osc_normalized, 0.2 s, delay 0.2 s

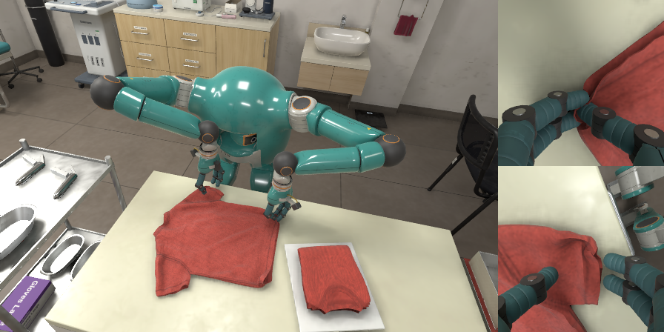R 328 -47 794, 0 0 -100, -92 39 0, 43, tips 0 -31 145, 12 29 147, -12 29 147. L 388 207 774, 0 -1 -100, 76 -65 0, 0, tips 0 5 141, 12 -1 143, -12 -6 144. Base. Camera 1054 224 1545, -75 -14 -64, -22 97 5

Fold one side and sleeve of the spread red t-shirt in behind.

[-0.001, 0.000, -0.007, 0.000, 0.000, 0.000, 0.32, 0.000, 0.000, 0.000, 0.000, 0.000, 0.000, 0.000, 0.000, 0.000, 0.000, 0.000, 0.000, 0.000, 0.000, 0.000, 1.00, 0.000, 0.000, 0.000, 0.000, 0.000, 0.000, 0.000, 0.000, 0.000, 0.000, 0.000, 0.000]
